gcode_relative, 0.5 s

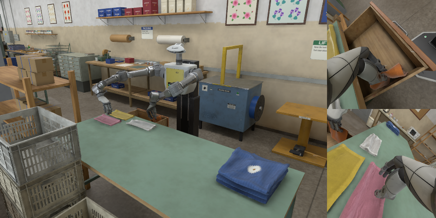R 726 -301 886, 0 3 -100, 7 100 3, 51, tips 13 17 134, 25 84 135, 6 84 135, -11 85 131. L 383 -45 781, 0 40 -92, 0 92 40, 3, tips 16 -34 136, 26 -53 135, 6 -54 136, -11 -52 131. Base. Camera 1885 1365 1600, -71 -62 -33, -65 76 -1

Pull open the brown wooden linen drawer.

T1 G91 G1 X0.0 Y-0.3 Z-0.1 A0.0 B0.0 C0.0 S51.3
T2 G91 G1 X0.5 Y-39.9 Z-28.0 A4.7 B0.0 C-0.1 S0.0
T2 M100 (thumb) 0.0 -1.1 0.2
T2 M100 (middle) 0.4 1.2 0.0
